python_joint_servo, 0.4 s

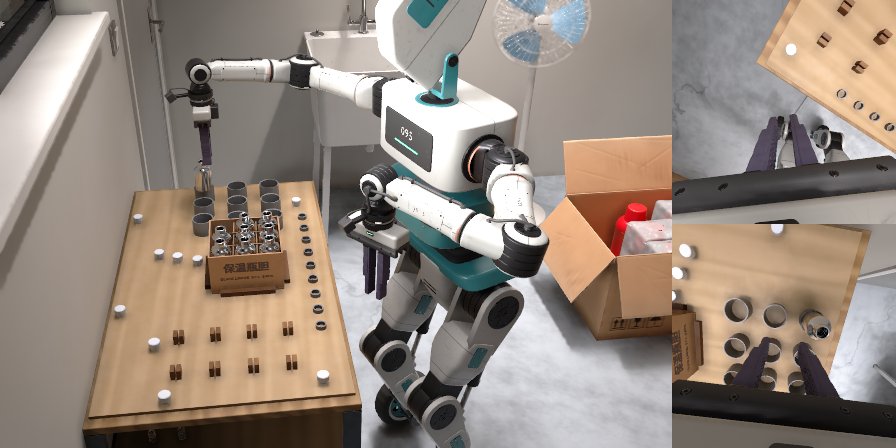R joints 88 72 -80 65 87 -97 13, 459 -579 190, -1 1 -100, -34 -94 -1, 46. L joints 90 60 -79 125 96 -99 86, 363 239 206, 0 0 -100, 36 -93 0, 20. Torso joints 350. Base. Camera 1030 1347 1145, -39 -76 -51, -89 46 0
right.servo_j([1.539, 1.249, -1.404, 1.141, 1.515, -1.700, 0.236])
right.gripper.move(0.046)
left.servo_j([1.571, 1.051, -1.387, 2.182, 1.679, -1.720, 1.505])
left.gripper.move(0.020)
torso.move(0.350)
base.move(0.000, 0.000, 0.000)

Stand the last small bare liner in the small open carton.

right.servo_j([1.528, 1.178, -1.444, 0.816, 1.501, -1.627, -0.019])
